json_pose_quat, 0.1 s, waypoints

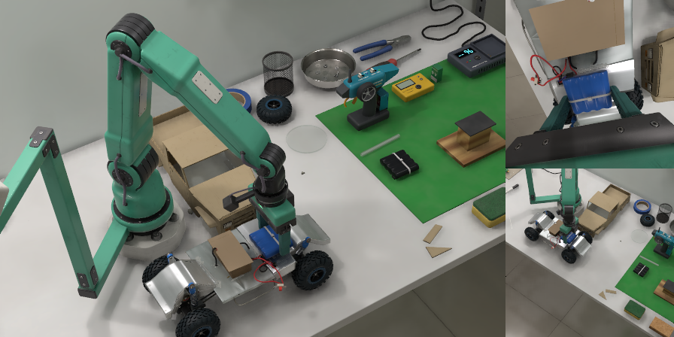R 316 -48 115, 0 0 -100, -72 70 0, 74. Camera 655 -1146 1429, -23 68 -70, 96 26 -6
{"arm": {"position": [0.316, -0.048, 0.115], "rotation": [0.000, -0.388, 0.921, 0.000], "gripper": 0.074}}

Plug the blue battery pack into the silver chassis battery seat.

{"arm": {"position": [0.316, -0.049, 0.104], "rotation": [-0.001, -0.384, 0.923, 0.000], "gripper": 0.064}}
